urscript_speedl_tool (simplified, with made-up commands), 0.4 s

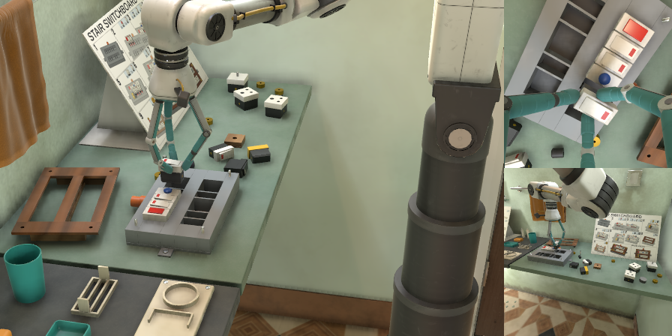R -148 685 1227, -2 100 1, -98 -2 20, 21, tips 0 -16 198, 15 8 199, -15 8 199. Base. Camera 779, 0 49 87, 100 1 0

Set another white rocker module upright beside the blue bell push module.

speedl(in_tool([0.001, 0.002, 0.002, -0.01, 0.01, 0.00]), a=5)
rq_move(246)
set_thumb([0.000, 0.000, 0.000])
set_index([0.000, 0.000, 0.000])
set_middle([0.000, 0.000, 0.000])
set_base([0.000, 0.000, 0.000])
